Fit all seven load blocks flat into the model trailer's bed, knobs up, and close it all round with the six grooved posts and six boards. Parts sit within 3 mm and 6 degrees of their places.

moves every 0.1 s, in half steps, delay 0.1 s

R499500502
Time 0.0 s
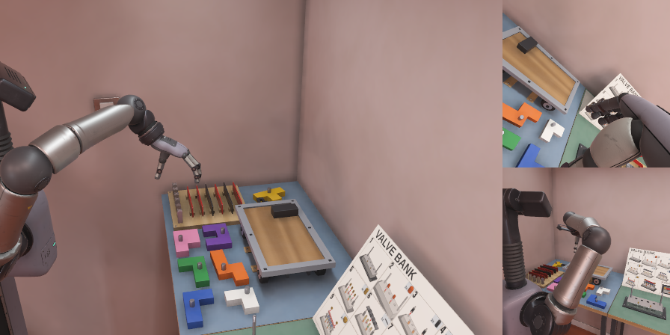C525 R454634528500600500600500498080t513490603i518589604m503590605r489590602e393599462

hold
Ri501500500r500491501
Rm501500500r500464495
Ri502500500m502500500r502447473
Rr502457456
Rr502481464
Rr501496482
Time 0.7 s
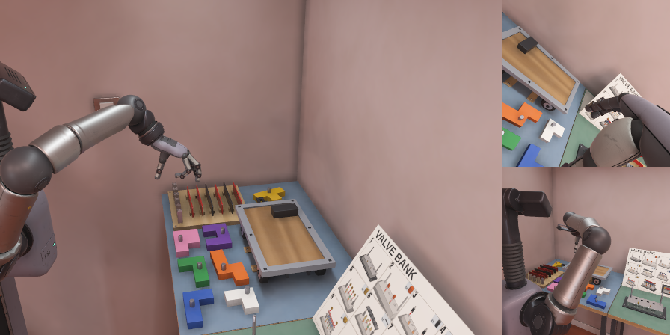C525 R454635528500600500600500498080t513490603i520589604m505590605r491534569e393599462

Rr500499494
Rr500500495
R499494502
R499484502r500501498e500486500
R499470502e500470500
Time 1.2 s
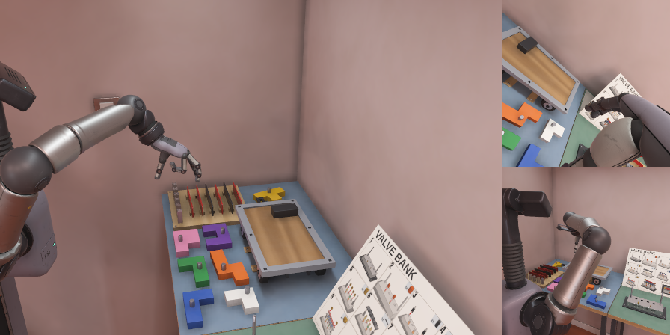C525 R454634528500600500600500498080t513489603i520589604m505590605r491533556e393599462

R499454502e500454500
R499442502e499448502
R499436502e499446502
R499438502e499446502
R499444502e500446500
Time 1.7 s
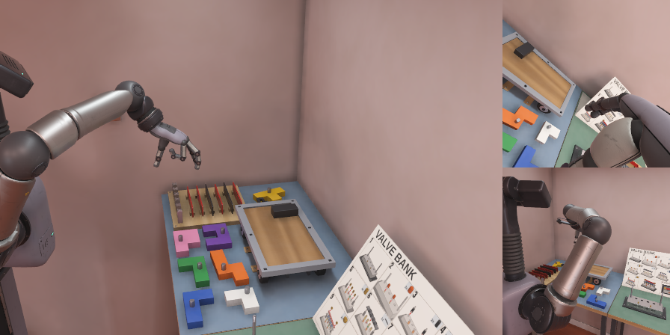C525 R454623528500600500600500498080t513489603i520589604m505590605r492534555e393588463

R499444502e500446500
R500446500e500446500
R500444500e500446500
R499446502e500446500
R499448502e500446500
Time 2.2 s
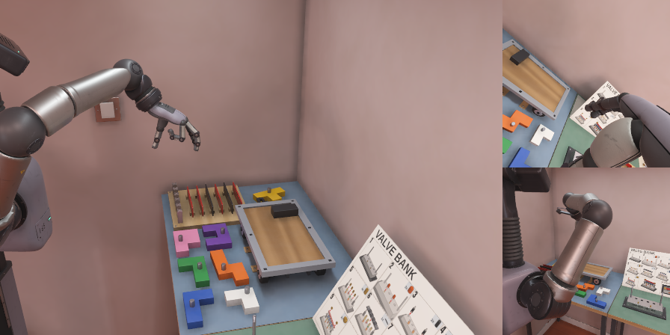C525 R454611528500600500600500498080t513489603i520589604m505590605r492534555e393577463

R499448502e500448500
R499450502e500450500
R499456502e501452498
R499470502e502460497
hold
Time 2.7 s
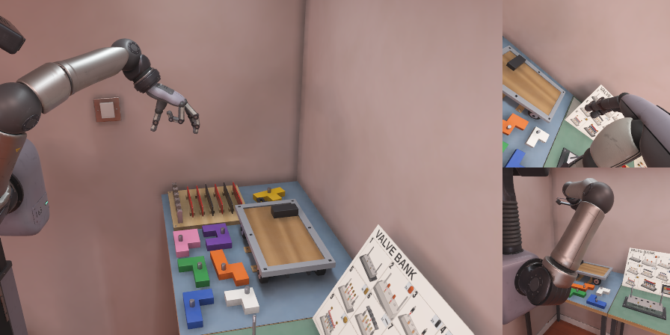C525 R454600528500600500600500498080t513489603i520589604m505590605r492534555e393566462

hold
hold
hold
hold
B502501502
B507507509
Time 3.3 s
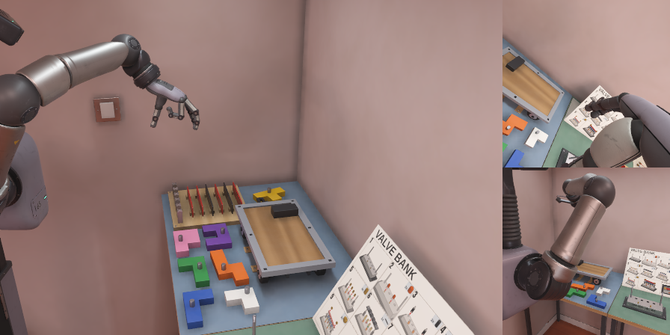C525 R454600528500600500600500498080t513489603i520589604m505590605r492534555e393565462

B516515519
R505502507 B525524529
B533531539
B540538547
B544542552
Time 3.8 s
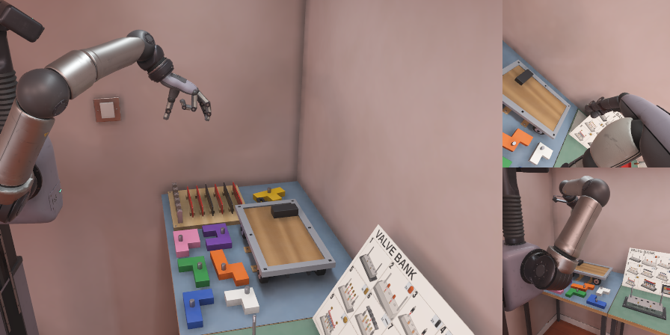C525 R464600549500600500600500508080t513489603i520589604m505590605r492534555e413565482

B547546556
B548547558
B548547558
B545544555
B541540550
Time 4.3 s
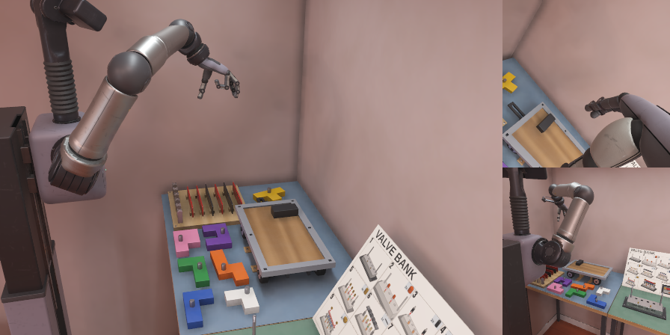C525 R479600599500600500596500528080t513489603i520589604m505590605r492534555e442565522

B536534543
B529528535
B521520525
B512511514
hold
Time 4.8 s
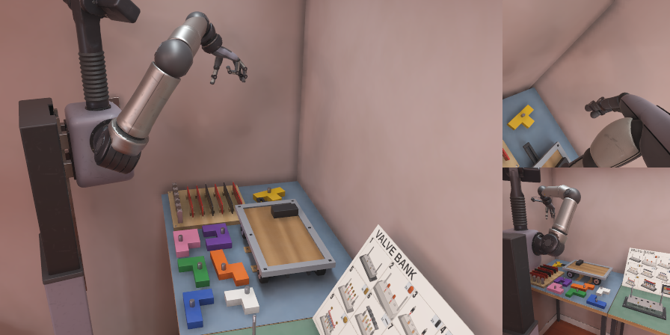C525 R482600633500600500592500540080t513489603i520589604m505590605r491534555e454565546

hold
hold
hold
hold
hold
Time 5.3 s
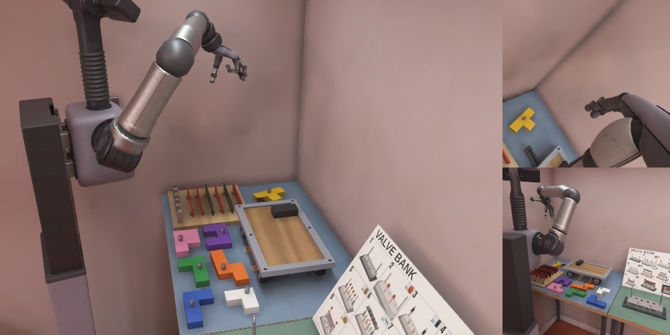C525 R482600632500600500592500540080t513489603i520589604m505590605r492534555e454565546

hold
hold
R498498501
R505496507503500498500
R517492513508498494500
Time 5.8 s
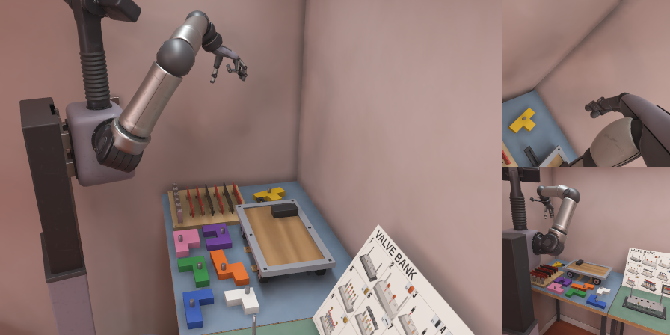C525 R482600632500600500592500540080t513489603i520589604m505590605r492534555e454565547

R530486521517496490500
R545478529526492484500e522514489
R558470537537490479500e528520485
R567458543543486474500e534526483
R574448545548482468500e537530479
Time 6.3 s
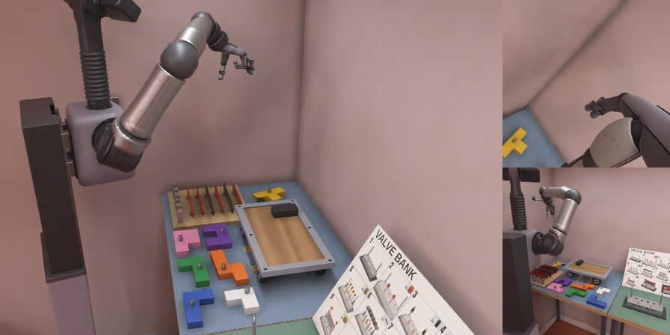C525 R493595639511597521588481544080t513489603i520589604m505590605r491534555e459568545

R579438545552478463500e540534477
R581432541554474459500e542540473
R575428533556468455500e545546470
R568428523554462452500e544552466
R554436510549458448500
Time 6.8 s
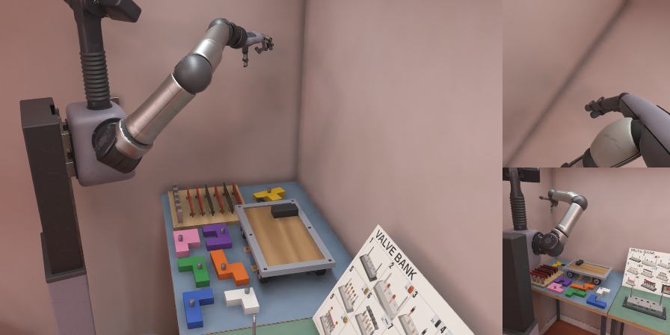C525 R509582648528578556570444544080t513489603i520589604m505590605r491534555e468576539

R539450497542452445500
R523472484533448442500e541564458
R510500473521444443500
R498534462507442444500
R488572452492442447500e529574455
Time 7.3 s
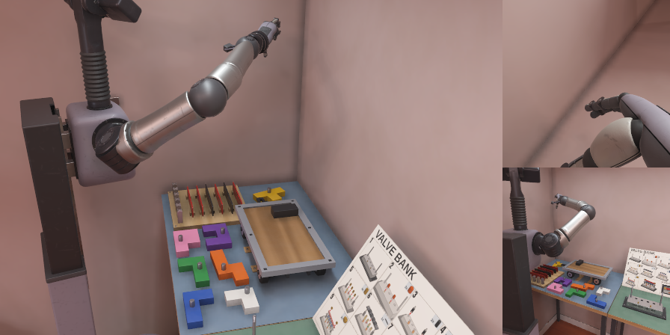C525 R516573646527549583523413543080t513489603i520589604m505590605r491534555e476589530

R484606440478442449500e523574454
R485642427463444455500e518574453
R488668415450448462500e510564456
R494684401439452470500e504560458
R499692388432458477500e500556458
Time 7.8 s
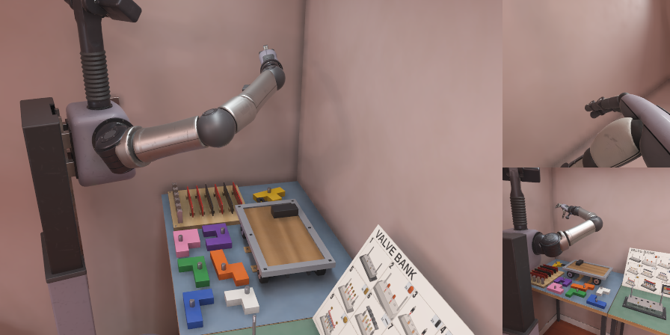C525 R513600632511560580473425560080t513489603i520589604m505590605r492534555e479604520

R502690376427464483500e497550461
R504680364426470489500e492542461
R505664359427476493500e490536465
R504642362429482497500e491534470
R505620369434486500500e493532476
